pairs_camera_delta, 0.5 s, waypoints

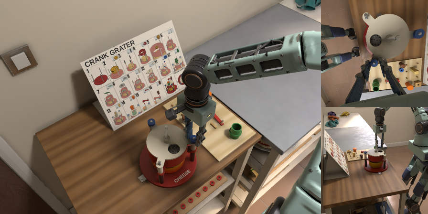R 108 96 862, 6 64 76, -68 -54 50, 31. Base. Camera 889, -5 -64 -77

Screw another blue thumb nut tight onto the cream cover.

position x=+0 y=+1 z=-1 rotation rx=+2.9 ry=+29.3 rz=+34.7 grip=-14 | base forward=+0 left=+0 turn_left=+0.0
